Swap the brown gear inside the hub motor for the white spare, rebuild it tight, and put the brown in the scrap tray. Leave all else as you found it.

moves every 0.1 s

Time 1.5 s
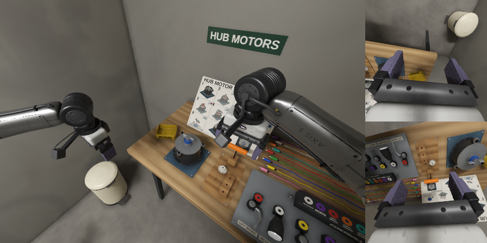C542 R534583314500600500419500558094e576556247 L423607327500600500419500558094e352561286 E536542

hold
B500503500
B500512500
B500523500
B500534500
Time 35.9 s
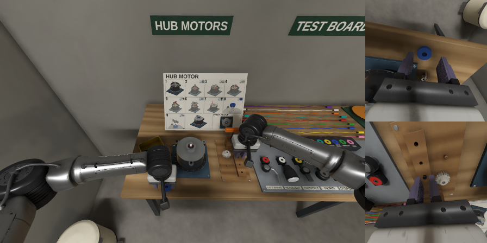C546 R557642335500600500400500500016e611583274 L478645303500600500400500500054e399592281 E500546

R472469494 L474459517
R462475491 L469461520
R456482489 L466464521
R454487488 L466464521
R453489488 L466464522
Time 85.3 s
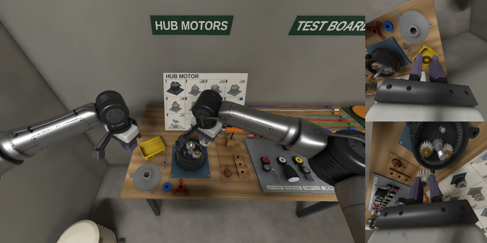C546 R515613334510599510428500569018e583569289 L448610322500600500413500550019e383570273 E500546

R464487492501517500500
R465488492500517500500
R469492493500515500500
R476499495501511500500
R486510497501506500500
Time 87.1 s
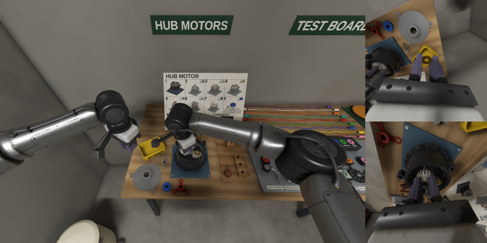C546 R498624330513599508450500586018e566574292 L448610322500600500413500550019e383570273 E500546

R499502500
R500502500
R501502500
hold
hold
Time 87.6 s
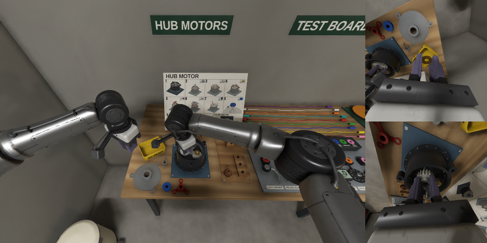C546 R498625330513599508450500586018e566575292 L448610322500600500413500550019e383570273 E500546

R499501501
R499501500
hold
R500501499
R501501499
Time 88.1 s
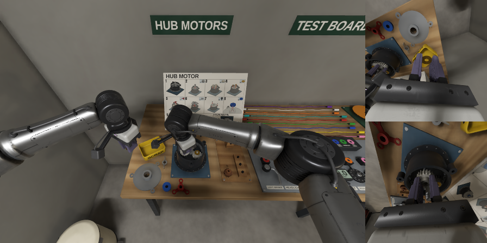C546 R498625330513599508450500586018e566575292 L448610322500600500413500550019e383570273 E500546

hold
R500501501
R500502501
R500502500
hold
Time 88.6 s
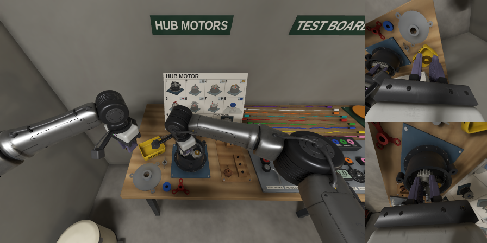C546 R498626330513599508450500586018e566576292 L448610322500600500413500550019e383570273 E500546

hold
R500504500
R500508500
R500508500
R500505500
R500503500500498499500
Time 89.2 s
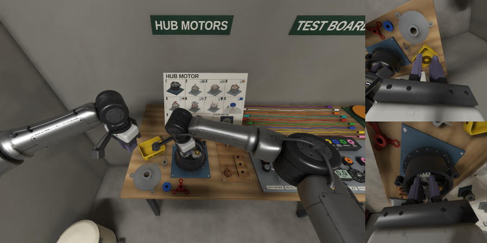C546 R498629330513599507450500586018e566577292 L448610322500600500413500550019e383570273 E500546

R500502500500497499500
R500502500500501500500
R501502500501506501500
R501504500
R500505500500499500500
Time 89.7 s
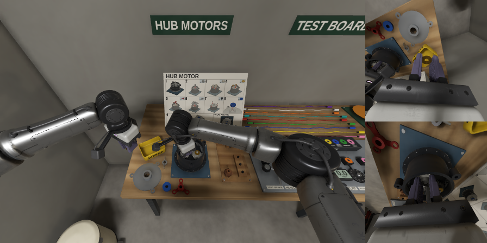C546 R498630330513599508452499588018e566578292 L448610322500600500413500550019e383570273 E500546

R500505500
R500503500499498500500
R500502500
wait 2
R500500500500500500510
R500500500500500500507
hold
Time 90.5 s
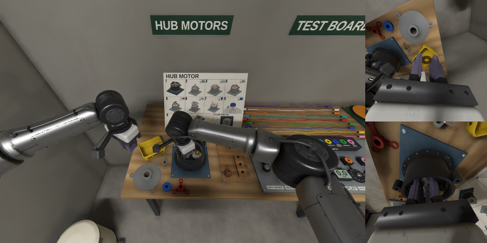C546 R498632330513599507450500586018e566579292 L448610322500600500413500550019e383570273 E500546

hold
hold
hold
R500499500
R500489500
R501477500
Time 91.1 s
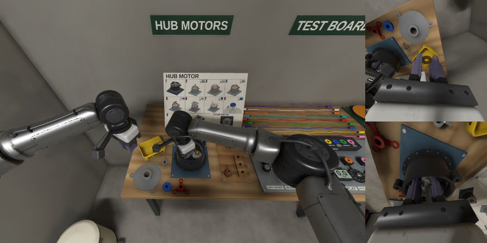C546 R498630330513599507450500586025e566578292 L448610322500600500413500550019e383570273 E500546

R502466501
R504461501500498500500 L501499500
R511468501499494500500 L503496501500501500500
R520481501498490500500 L508494501500502500500
R528495501497487500500 L520498503500506500500
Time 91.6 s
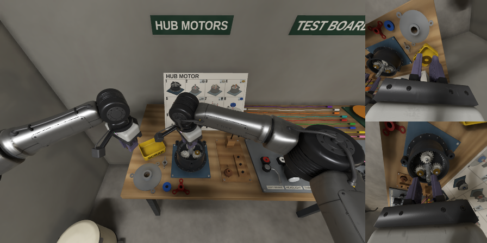C546 R503614331512599507442501582025e571569292 L449608322500600500414500551019e384570274 E500546

R533505501497484501500 L532505505500509500500
R536511502497483501500 L542510506501512500500e531500518
R536513502497483501500 L547511507501514500500
R535514502497483502500 L548511507500514500500
R535514502497483502500 L548511507500514499500
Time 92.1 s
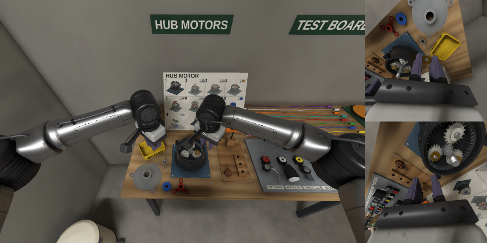C546 R522618332508600505420503559025e588572287 L471612326500600500428500569019e402570284 E500546

R535514502497482501500 L548511507500514499500
R535514502498482501500 L547512507500514500500
R535514502498483502500 L543517507500513500500
R535514502498483502500 L537521506501511500500e535507506
R534514502498483502500 L523522503501507500500
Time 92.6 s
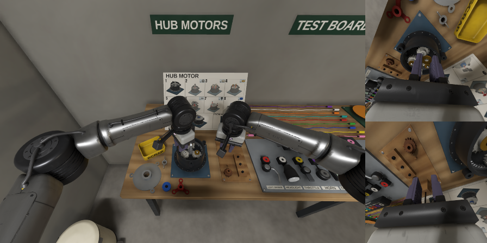C546 R541626333503600502404503529025e602577280 L496621330500600500447500585019e424575291 E500546

R534514502498483502500 L509520501500503500500
R532517502499483501500 L502515501
R529521502499485501500 L500508500
R521523501499490501500 L500504500
R511523501500495501500
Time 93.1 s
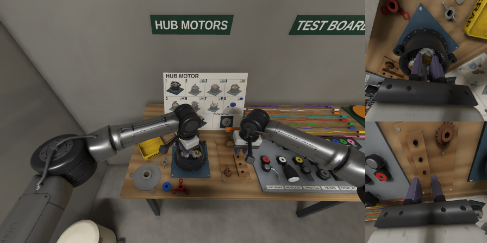C546 R557635335501600500400501503025e611582274 L498628330500600500450500586019e427579291 E500546

R503517500
R500509500
R500503500500500500500
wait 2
R500500500
hold
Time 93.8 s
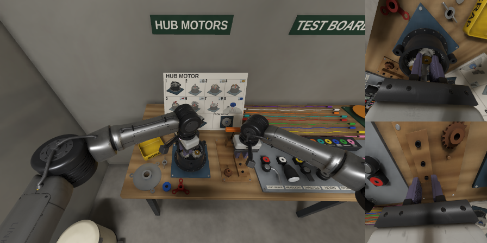C546 R559642335500600500400500500025e612584273 L498628331500600500449500586019e427579291 E500546

hold
L499501500
L499502499
L500503499
L500503500
L501502501
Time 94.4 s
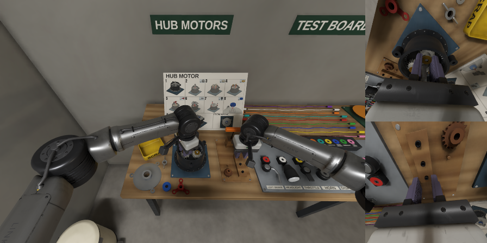C546 R559642335500600500400500500025e612584273 L498629330500600500449500586019e427579291 E500546

hold
hold
L499500500
hold
L499500499
L500500499
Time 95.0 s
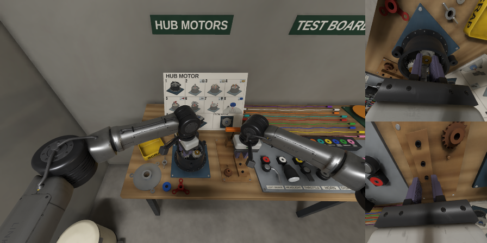C546 R559642335500600500400500500025e612584273 L498629330500600500449500586019e427580291 E500546

hold
hold
L500501500
L500503500
L500505500
hold
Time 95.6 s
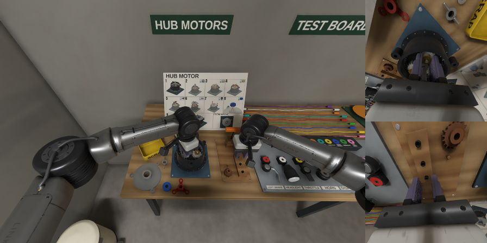C546 R559642335500600500400500500025e612584273 L498631330500600500449500586019e427580291 E500546

hold
hold
L500500500500500500511
hold
hold
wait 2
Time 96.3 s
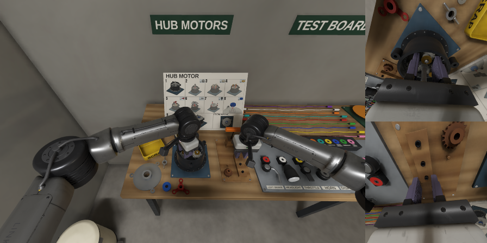C546 R559642335500600500400500500025e612584273 L498631330500600500449500586030e427580291 E500546

hold
L500494500
L500482500
L500474498500498500500
L499474495500494500500
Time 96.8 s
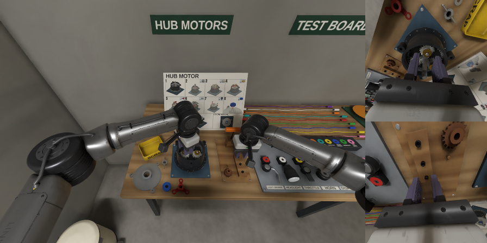C546 R559642335500600500400500500025e612584273 L498623330500600500447500585030e427577291 E500546

L498481490500490500500
L497491485500486500500
L496501483500483500500e490497499
L497507483500482500500
L497509483500481500500
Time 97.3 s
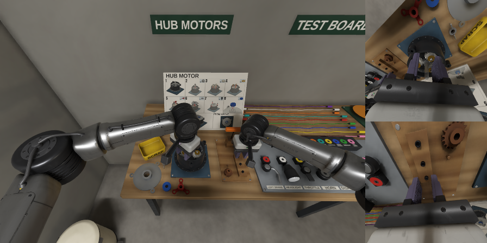C546 R559642335500600500400500500025e612584273 L497620322500600500427500569030e422574290 E500546

L497509483500481500500
L497510483500482500500
L497510483500482500500
L497510482500482500500
L497509482499482500500
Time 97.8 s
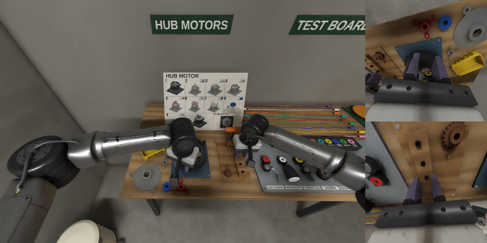C546 R559642335500600500400500500025e612584273 L495626312500600501407500536030e417578289 E500546

L497510483499482500500
L497511483500482500500
L497516483500483500500
L497524484500484500500
L498528488500487500500
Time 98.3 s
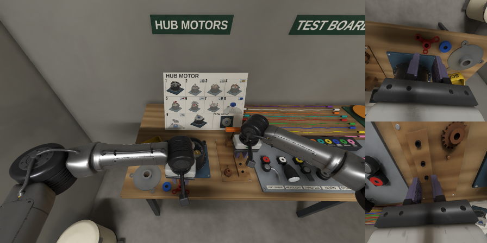C546 R559642335500600500400500500025e612584273 L494635303500600500400500504030e414584288 E500546

L499528494500493500500e498515497
L499523498500497500500e500510498
L500514499
L500507500
hold
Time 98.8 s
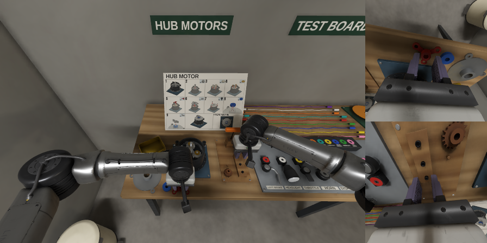C546 R559642335500600500400500500025e612584273 L493645301500600500400500499030e414590287 E500546

hold
hold
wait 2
L500506500500500500507
L501512500
L501513500
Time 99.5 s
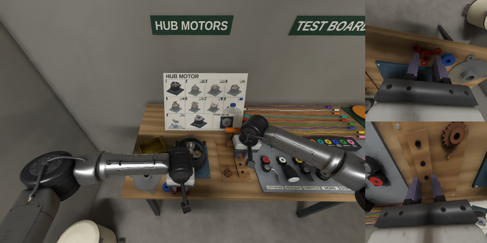C546 R559642335500600500400500500025e612584273 L493647302500600500400500500030e414592286 E500546

L500510500
L500507500
L500505500
hold
hold
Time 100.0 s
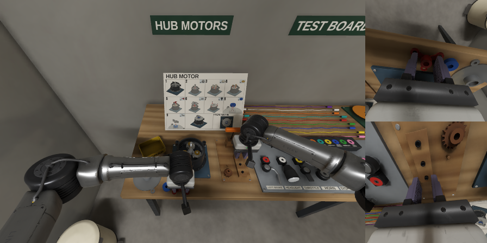C546 R559642335500600500400500500025e612584273 L494651302500600500400500500037e414594286 E500546

hold
hold
hold
L500500500500500500463
hold
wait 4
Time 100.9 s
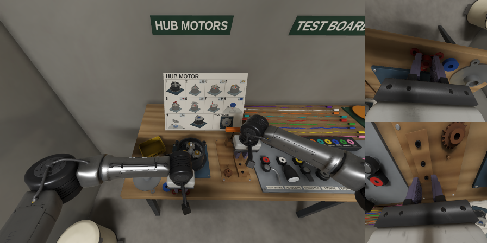C546 R559642335500600500400500500025e612584273 L494651302500600500400500500023e414594286 E500546

hold
hold
L500494500
L500484500
L500472502
L501461504
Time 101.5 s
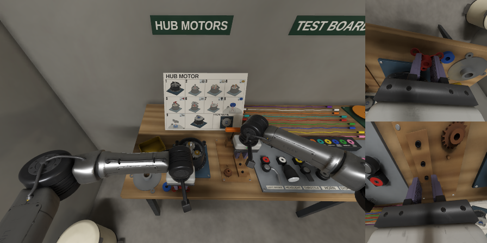C546 R559642335500600500400500500025e612584273 L494642302500600500400500500023e414590287 E500546

L502455508e503471505
L504454513
L507457521
L510464529
L513472536
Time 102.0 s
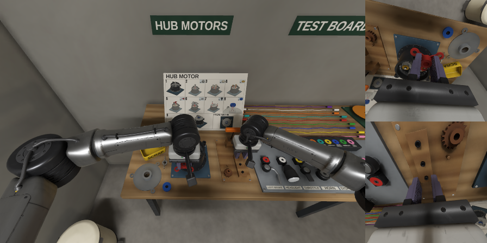C546 R559642335500600500400500500025e612584273 L497620313500600500400500500023e418577289 E500546

L514479542
L514485541
L512489537
L509494528
L505501518
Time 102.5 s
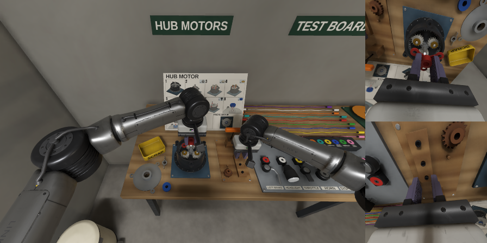C546 R559642335500600500400500500025e612584273 L503613331500600500400500500023e432572291 E500546

L502506509500499500500
L501508502
L501506500
hold
hold
hold
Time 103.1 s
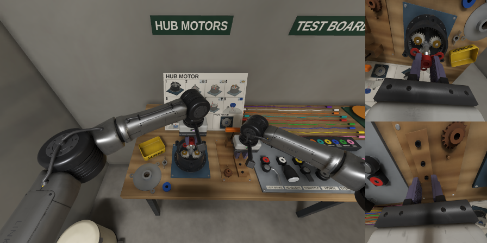C546 R559642335500600500400500500025e612584273 L504616334500600500400500499023e434574291 E500546

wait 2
L499501500
L499503500
L500509500e499500500
L500515500e500504500
L500519500
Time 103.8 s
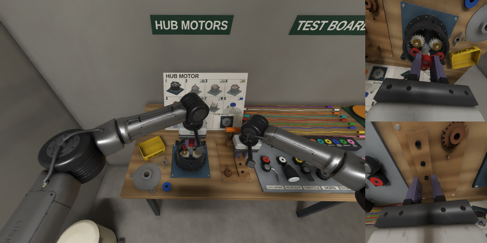C546 R559642335500600500400500500025e612584273 L504620334500600500400500499023e434575291 E500546

L500520500
L500518500
L500514500
L500510500
L500505500
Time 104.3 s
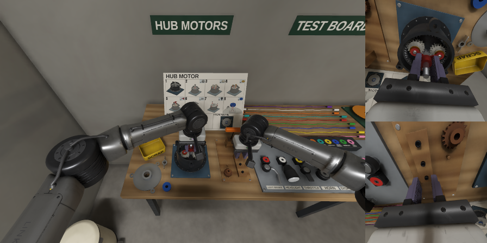C546 R559642335500600500400500500025e612584273 L504628334500600500400500499023e434580291 E500546

hold
hold
L500501500500500500531
hold
hold
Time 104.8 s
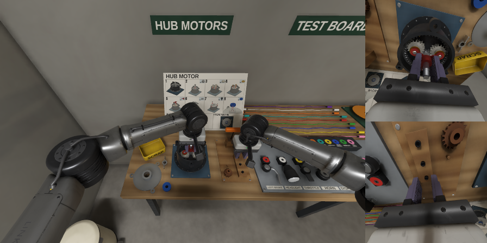C546 R559642335500600500400500500025e612584273 L504628334500600500400500499023e434580291 E500546

hold
hold
hold
hold
hold
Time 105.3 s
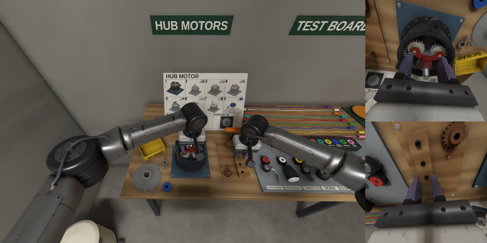C546 R559642335500600500400500500025e612584273 L504629334500600500400500499054e434580291 E500546

L500498500
L500489500
L498479500
L493472498500498500500
L487472494500496500500
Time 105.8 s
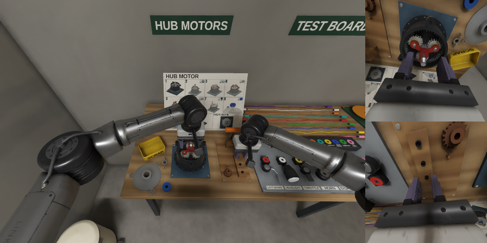C546 R559642335500600500400500500025e612584273 L501619333500600500400500497054e432576291 E500546

L476481489500493500500e472488498
L466495486500490500500
L460507484500488500500
L459516482500487500500
L460521482499488500500
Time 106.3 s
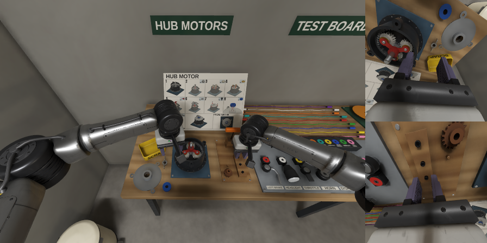C546 R559642335500600500400500500025e612584273 L484619325500600501402500478054e412576288 E500546

L460523483499488500500
L461524484500488500500e462511484
L461525484500488500500e463510482
L464527485500489500500e467510482
L469529487499491500500e473513483
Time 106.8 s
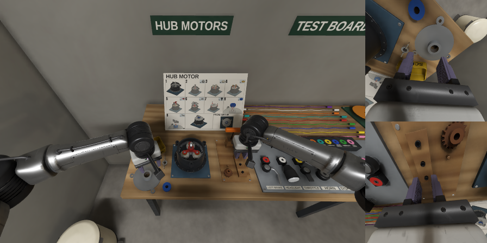C546 R559642335500600500400500500025e612584273 L461634315500600501410500456054e391583278 E500546

L480527491499494500500
L491523496500497500500
L497516499
L499509500
hold
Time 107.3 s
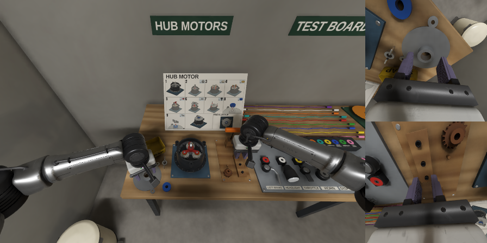C546 R559643335500600500400500500025e612584273 L457644313500600500412500452054e386588274 E500546

hold
hold
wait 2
L501507500
L501514501
L501516500
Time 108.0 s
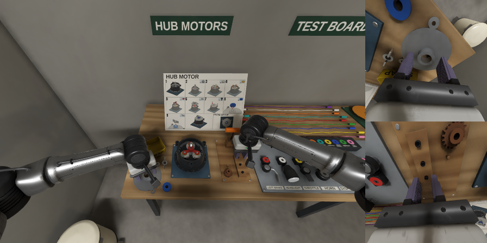C546 R559642335500600500400500500025e612584273 L458647314500600500412500452054e387590274 E500546

L500513500
L500509500
L500505500
L500502500
hold
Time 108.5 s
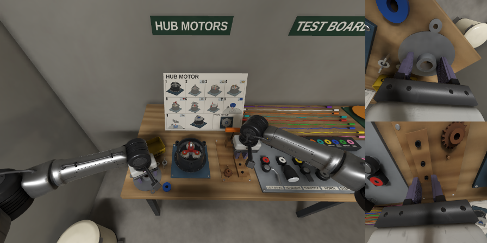C546 R559642335500600500400500500025e612584273 L458651314500600500412500452054e387592274 E500546

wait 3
R500500500500500500492 L500500500500500500460
L500500500500500500460
L500500500500500500460
hold
L500500500500500500460
L500500500500500500460
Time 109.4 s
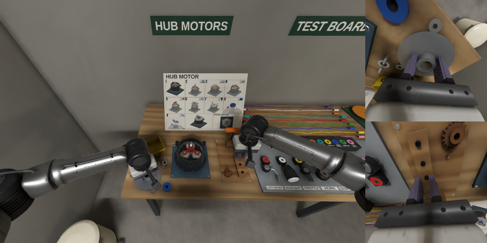C546 R559642335500600500400500500017e612584273 L458651314500600500412500452039e387592274 E500546

hold
hold
R500504500 L500494500
R500511500 L500484500
R500513500 L502471502
R500510501 L507461504500502500500e505480507
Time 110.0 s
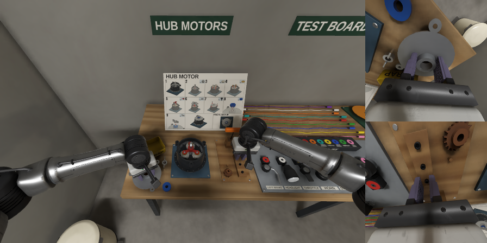C546 R559646335500600500400500500017e611586274 L458645314500600500412500452039e387589275 E500546

R500506501 L516458507500505500500e513476512
L526460511500508500500
L534465514500510500500
L539469516500512500500
L540472517500512500500
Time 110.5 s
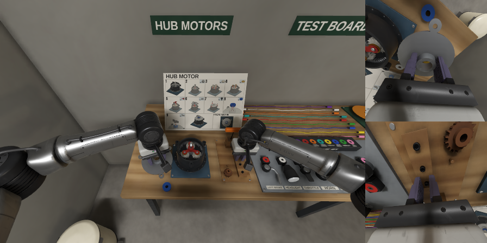C546 R559648335500600500400500500017e611587274 L473624320500600500406500467039e400579283 E500546

L541473517500512500500
L541474517500512500500
L541475517500513500500
Re500501500 L540481517501512500500e543485508
L536489515501511500500
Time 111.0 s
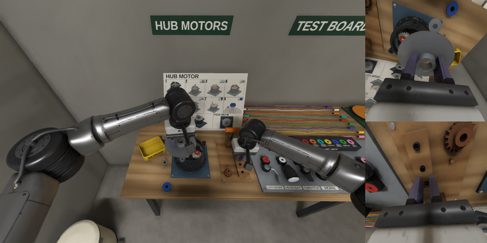C546 R559647335500600500400500500017e611587274 L495611330500600500401500490039e424571290 E500546

L528504512500509500500
L517520507500505500500
L507528503501502500500
L502527501
L500520501
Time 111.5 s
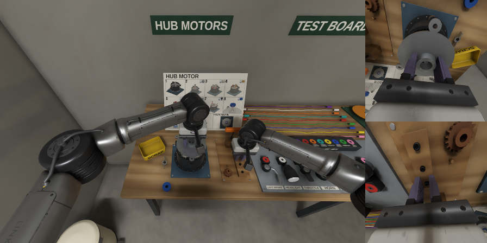C546 R559647335500600500400500500017e611587274 L504620333500600500400500499039e434576291 E500546

L500512501
L499506500
hold
hold
hold
